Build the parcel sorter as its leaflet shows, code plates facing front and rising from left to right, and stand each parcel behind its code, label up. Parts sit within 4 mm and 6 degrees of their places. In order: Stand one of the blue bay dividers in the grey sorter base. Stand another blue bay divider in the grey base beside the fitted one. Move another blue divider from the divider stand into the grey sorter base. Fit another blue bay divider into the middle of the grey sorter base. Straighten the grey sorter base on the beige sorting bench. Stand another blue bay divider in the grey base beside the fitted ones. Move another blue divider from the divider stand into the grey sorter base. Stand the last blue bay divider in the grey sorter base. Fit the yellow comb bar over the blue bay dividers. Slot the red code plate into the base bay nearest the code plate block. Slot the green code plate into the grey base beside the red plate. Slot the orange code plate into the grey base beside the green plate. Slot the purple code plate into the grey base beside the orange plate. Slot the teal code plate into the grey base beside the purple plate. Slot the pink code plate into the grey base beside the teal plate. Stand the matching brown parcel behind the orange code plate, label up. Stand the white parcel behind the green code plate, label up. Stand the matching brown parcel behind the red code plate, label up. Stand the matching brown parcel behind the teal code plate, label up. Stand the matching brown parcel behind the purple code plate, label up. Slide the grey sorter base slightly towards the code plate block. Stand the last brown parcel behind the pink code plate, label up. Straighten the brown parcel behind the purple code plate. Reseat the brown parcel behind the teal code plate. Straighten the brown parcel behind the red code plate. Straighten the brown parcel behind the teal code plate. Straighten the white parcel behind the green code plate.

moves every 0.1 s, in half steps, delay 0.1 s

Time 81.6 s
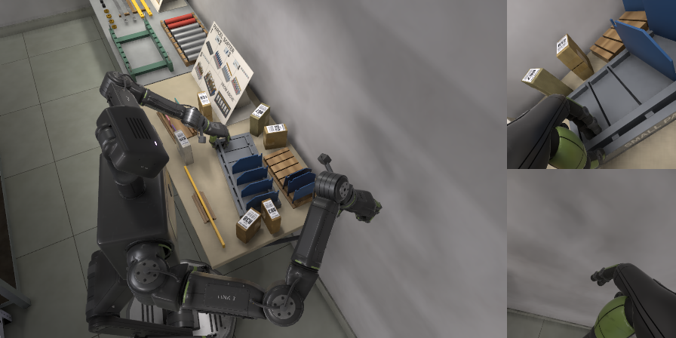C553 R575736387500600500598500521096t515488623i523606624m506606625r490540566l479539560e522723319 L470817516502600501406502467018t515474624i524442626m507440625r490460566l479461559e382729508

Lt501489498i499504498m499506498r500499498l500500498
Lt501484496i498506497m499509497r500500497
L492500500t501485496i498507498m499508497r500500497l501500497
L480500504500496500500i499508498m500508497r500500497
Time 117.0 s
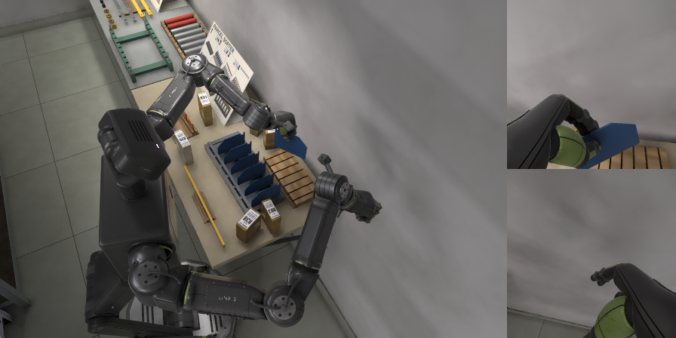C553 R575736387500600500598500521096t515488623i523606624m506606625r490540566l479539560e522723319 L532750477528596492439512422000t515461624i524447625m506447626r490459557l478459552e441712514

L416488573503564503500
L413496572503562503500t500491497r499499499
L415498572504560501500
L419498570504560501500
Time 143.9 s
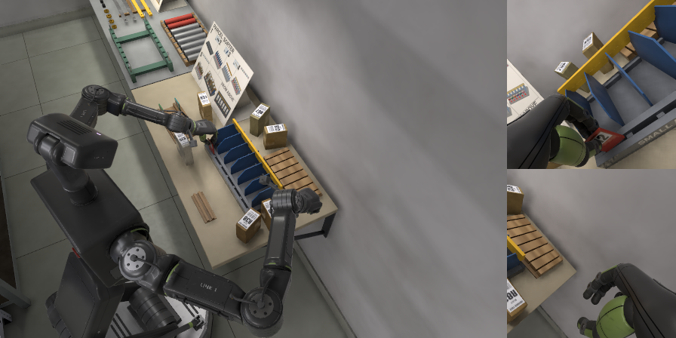C553 R542764406501600501573498569026t515526625i524567625m506567625r490540566l478539559e510716312 L459809514505599515415512449000t515461624i524445626m506445625r490458556l478459551e362741501

L504518484519500507500
L505522482526500509500
L502514487519500507500
Lt501488496i498507497m500505498r500499500l500499500
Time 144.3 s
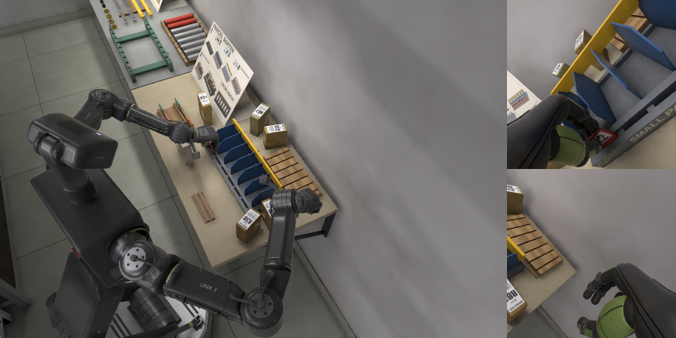C553 R542765406501600501573499569026t515526625i524567625m506567625r490540566l478539559e510716312 L460813512500596528414514451000t515461624i524445626m506445625r490458556l478459551e367745500

L498498499
hold
hold
hold
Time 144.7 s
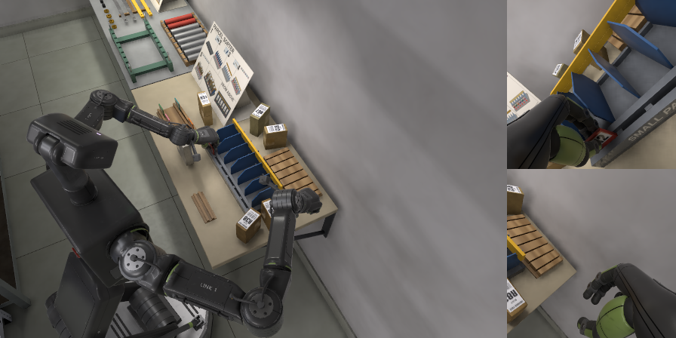C553 R542764406501600501573498569026t515526625i524567625m506567625r490540566l478539559e510716312 L459813512499596528414514451000t515461624i524446625m506445625r490457556l478458551e367745500

Lt501494498i499503499m500503499
Lt501500500i500500501m500501500
L498496499t500502500i500498500m500498500
L498494499t500504500i500496500m500496500
L498490501t500508500i500491499m500491500r500501502l500501501
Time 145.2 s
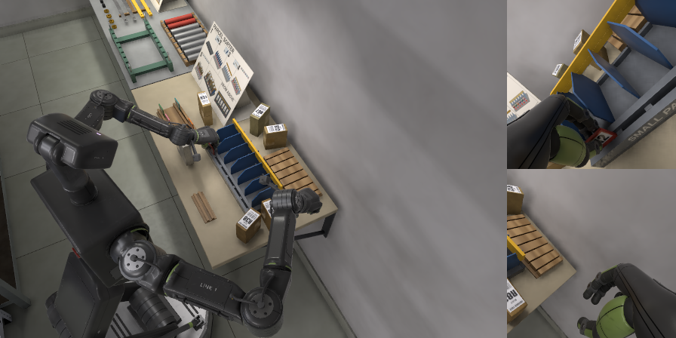C553 R542764406501600501573498569026t515526625i524567625m506567625r490540566l478539559e510716312 L459813512499596528414514451005t515463624i524443626m507443625r490457556l478458551e367745500

L498482501m500493500r500500504l501502504
L496466499i500496500r500501504l500501503
L492452502i500499500r500503504l501502505e492472507
L478444517r500503504l500500503
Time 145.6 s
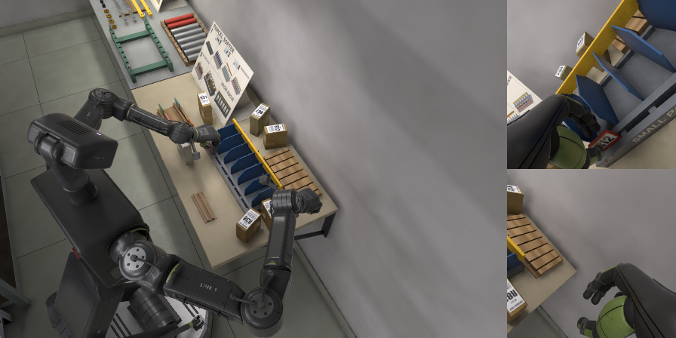C553 R542765406501600501573499569026t515526625i524567625m506567625r490540566l478539559e510716312 L459807512500596528414514451019t515470625i524436625m507436625r490458560l478459554e366741501

L457446538500498500500l500500503
L434466559499498498500r500500502l500500502
L418490575r500500502
L410498581501498498500e417480489
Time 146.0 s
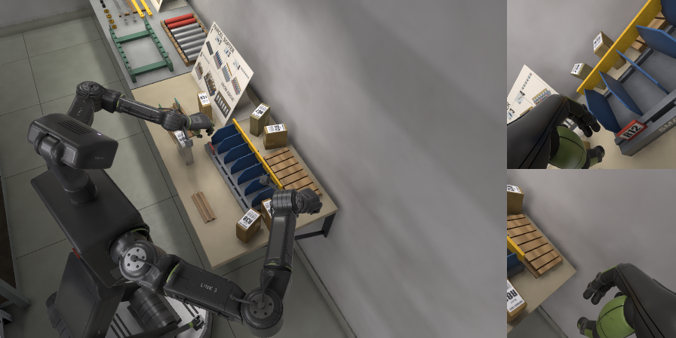C553 R542764405501600501573498569026t515526625i524567625m506567625r490540566l478539559e510716312 L446799524500596528414515450019t515470625i524436625m507436625r490460564l478460558e351735501

L410498581l501500501e427478486
L412498581r500499501l501501501
L413500580
L412500581501498498500
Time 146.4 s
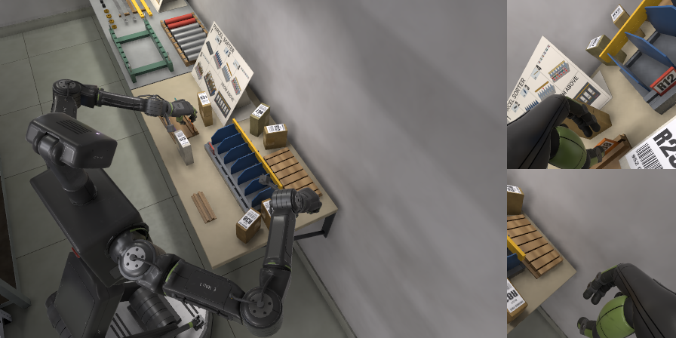C553 R542764406501600501573498569026t515526625i524567625m506567625r490540566l478539559e510716312 L426799542501596529415516450019t515470625i524436625m507436625r490460566l479461559e336731498

L412498581
L411500579
L415498578502498499500
L418498575
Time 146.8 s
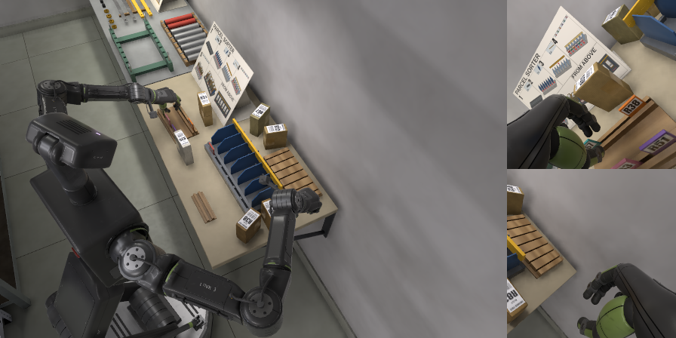C553 R542764406501600501573498569026t515526625i524567625m506567625r490540566l478539559e510716312 L410799558502596529416518449019t515470625i524436625m507436625r490460566l479461559e328729495

L430500565
L456512540499500498500
L480522516
L494516502
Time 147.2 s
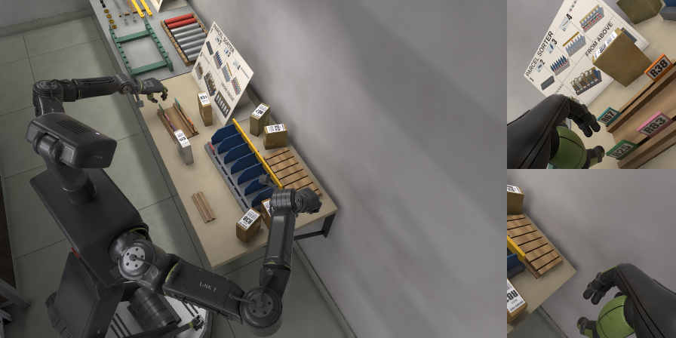C553 R542764406501600501573498569026t515526625i524567625m506567625r490540566l478539559e510716312 L397802570503596529416519448019t515470625i524436625m507436625r490460566l479461559e328730495

hold
hold
hold
hold
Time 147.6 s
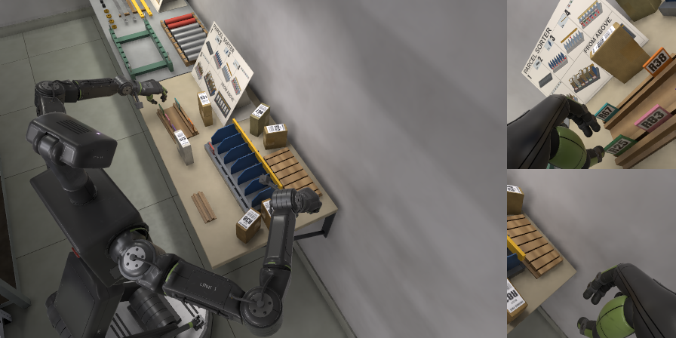C553 R542764406501600501573498569026t515526625i524567625m506567625r490540566l478539559e510716312 L397803570503595530416519449019t515470625i524436625m507436625r490460566l479461559e328730495

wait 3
L500520494
L500544494501498502500
L499548496e524510511
L501540498
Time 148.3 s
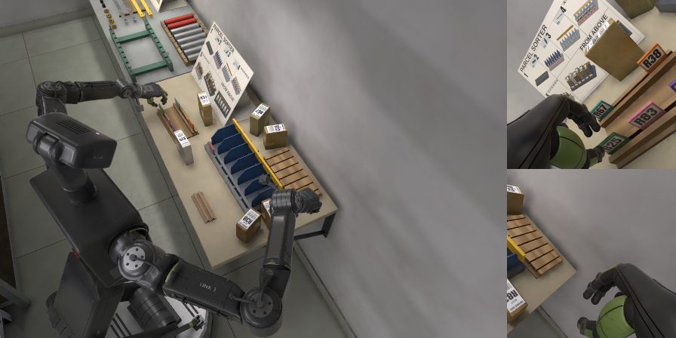C553 R542764406501600501573498569026t515526625i524567625m506567625r490540566l478539559e510716312 L397809570502596530417518448019t515470625i524436625m507436625r490460566l479461559e331732496

L499520498
L499506496
hold
hold
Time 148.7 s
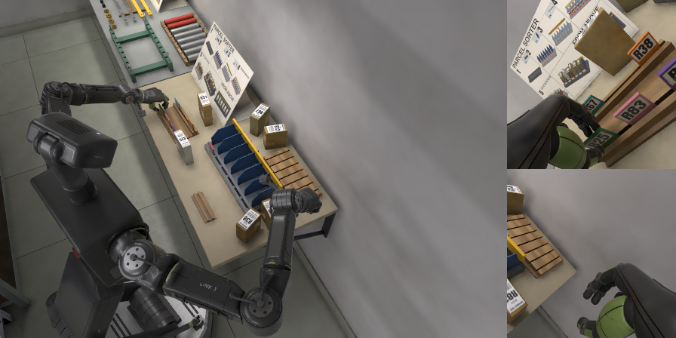C553 R542764406501600501573498569026t515526625i524567625m506567625r490540566l478539559e510716312 L397814570502595530417518448019t515470625i524436625m507436625r490460566l479461559e332733496

hold
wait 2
L500496500
hold
hold
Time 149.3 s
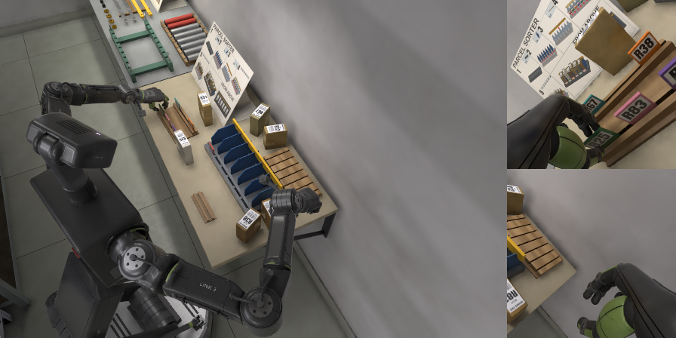C553 R542764406501600501573498569026t515526625i524567625m506567625r490540566l478539559e510716312 L397813570502595530417518448019t515470625i524436625m507436625r490460566l479461559e332733496

hold
Lt500494500i500504500m500505500
L501498496
L501500496t500494500i500505500m500506500
L499500498t500495500i500505500m500506500
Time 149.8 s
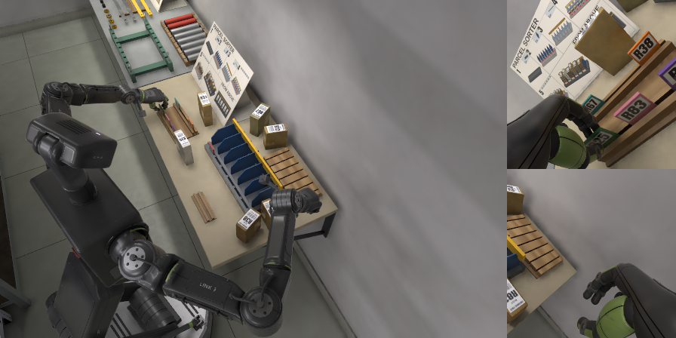C553 R542764406501600501573498569026t515526625i524567625m506567625r490540566l478539559e510716312 L397814570502595530417518448008t515464625i524441625m507442626r490460566l479461559e332733496

Lt500495500i500505500m500506500
L499496498t500495500i500505500m500506500
L499494498t500499499i500505500m500501499
L499490498t500496499i500503500m499503499
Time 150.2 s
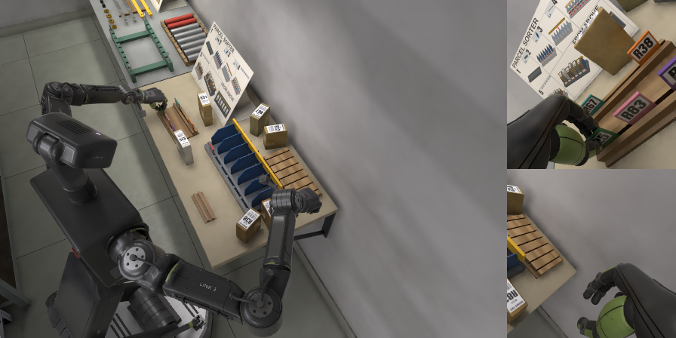C553 R542764406501600501573498569026t515526625i524567625m506567625r490540566l478539559e510716312 L397814570502595530417518448002t515463625i524445626m507445626r490460566l479461559e332733496

L499470498t501491497i499502499m499504498r500500499
L499446498t501485496i499503498m499506498r500500497l500500498
L505422490t502483494i498505497m500507496l501500497
L518410476m500508496r500500497
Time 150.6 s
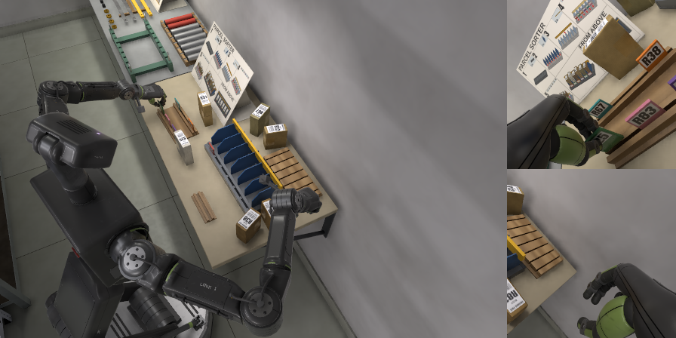C553 R542764406501600501573499569026t515526625i524567625m506567625r490540566l478539559e510716312 L398801569502595530417518448000t515460625i524445625m507445626r491460563l479461557e328730495

L547436446496502499500t501486495i498507497r500500497l501500497
L574472419493502498500
L587492409493502498500r500500497l500500498
L589496406493502498500r499500497l500500498e527498515
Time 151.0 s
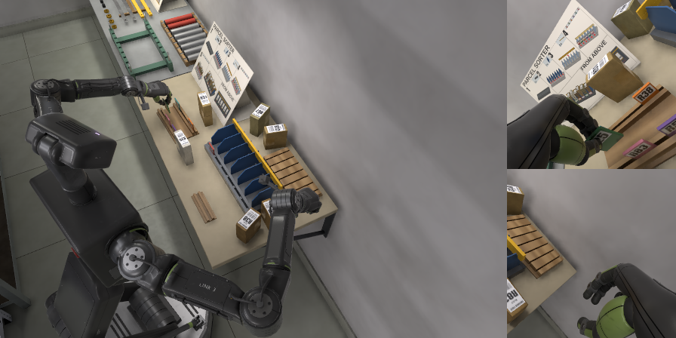C553 R542764406501600501573498569026t515526625i524567625m506567625r490540566l478539559e510716312 L414795552503597525416516448000t515460625i523445625m507446626r491460560l479461554e327728494

L586498405493502498500
L586496405493500498500r500499498l500499498
L584498406491500498500
L587496407491502498500
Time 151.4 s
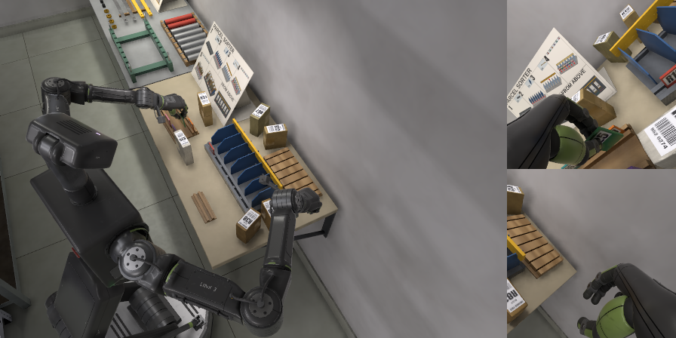C553 R542764406501600501573498569026t515526625i524567625m506567625r490540566l478539559e510716312 L431795534504598521416515448000t515460625i523445625m507446626r490460558l479460552e336729498

L587498407492502500500r499499499l500499499e575510521
L587498407494502500500e583508519
L587496407493502498500e586512514
L583498408493502498500r500499499l500499499e588514509
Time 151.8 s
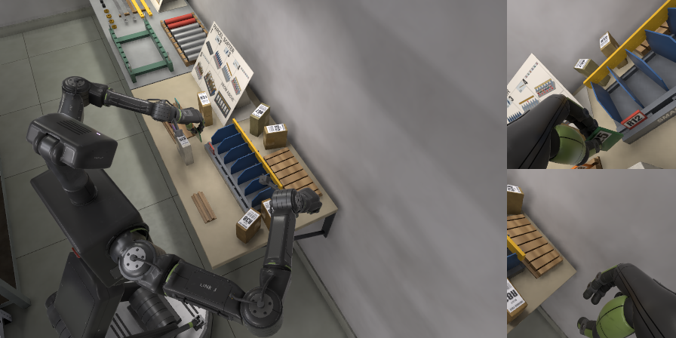C553 R542764406501600501573498569026t515526625i524567625m506567625r490540566l478539559e510716312 L450795513505599515415512449000t515460625i523445625m507446626r490459557l478459552e353732502

L574508419495502497500e587514503
L560522434496500499500
L533532463498500499500
L509538487
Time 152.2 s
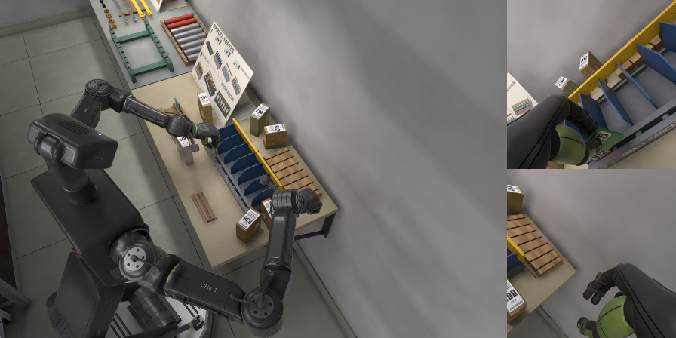C553 R543765405501600501573498569026t515526625i524567625m506567625r490540566l478539559e510716312 L464799499505599512415511449000t515460625i523445625m507446626r490458556l478458551e369736502

L496524499
hold
L496498501
hold
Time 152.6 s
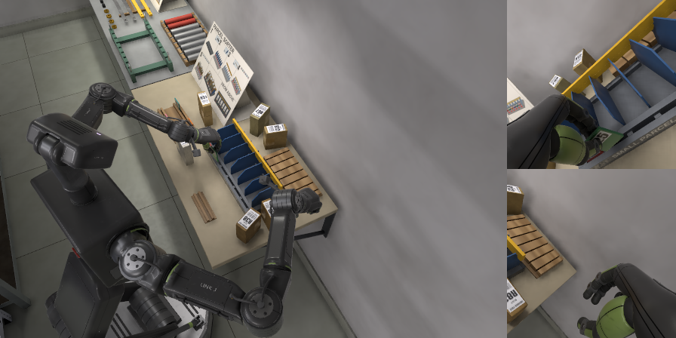C553 R542764406501600501573498569026t515526625i524567625m506567625r490540566l478539559e510716312 L464803499506599512415511449000t515460625i523445625m507446626r490458556l478458551e369738502

hold
hold
L496498501
hold
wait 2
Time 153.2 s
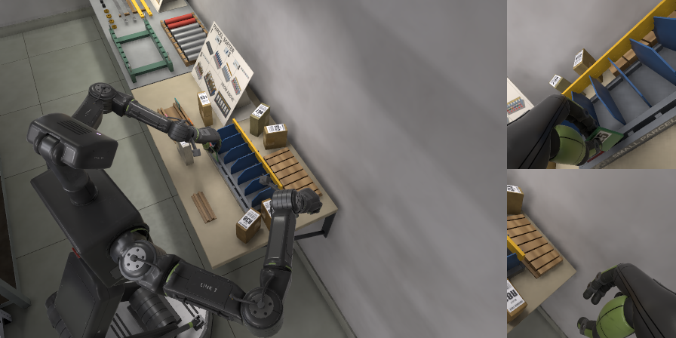C553 R542764406501600501573498569026t515526625i524567625m506567625r490540566l478539559e510716312 L464803499506599512415511449000t515460625i523445625m507446626r490458556l478458551e369738502

L503506503
L508514506500502500500
L508514506
L505510503
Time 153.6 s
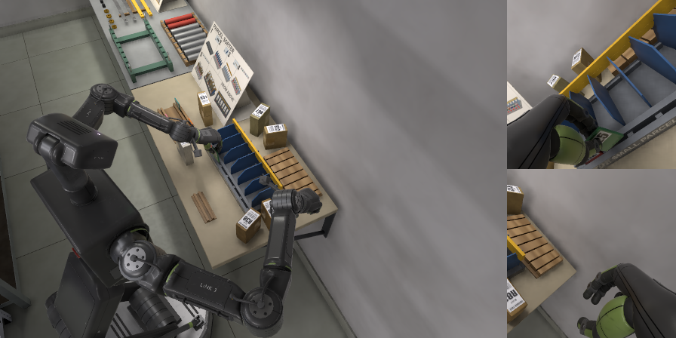C553 R542765406501600501573498569026t515526625i524567625m506567625r490540566l478539559e510716312 L465806500506599512414511449000t515460625i523445625m507446626r490458556l478458551e370739501

L502508501t500486495i499506498r500499500
L502508501
L501508502
L499508502
